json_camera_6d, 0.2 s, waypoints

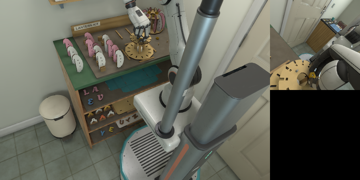R 37 -339 1213, -6 65 76, 72 56 -42, 14, tips 20 48 176, 34 84 178, 9 82 177, -14 59 81, -31 59 74. Base. Camera 1699, 7 -65 -75
{"arm": {"position": [0.037, -0.339, 1.213], "rotation": [0.693, -0.520, 0.499, 0.719, 0.555, -0.418], "gripper": 0.014, "thumb": [0.020, 0.048, 0.176], "index": [0.034, 0.084, 0.178], "middle": [0.009, 0.082, 0.177], "ring": [-0.014, 0.059, 0.081], "little": [-0.031, 0.059, 0.074]}, "base": [0.000, 0.000, 0.000]}

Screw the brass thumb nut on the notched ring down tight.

{"arm": {"position": [0.037, -0.338, 1.213], "rotation": [0.722, -0.489, 0.490, 0.689, 0.576, -0.440], "gripper": 0.000, "thumb": [0.022, 0.058, 0.173], "index": [0.033, 0.078, 0.176], "middle": [0.009, 0.079, 0.176], "ring": [-0.014, 0.060, 0.080], "little": [-0.030, 0.059, 0.073]}, "base": [0.000, 0.000, 0.000]}
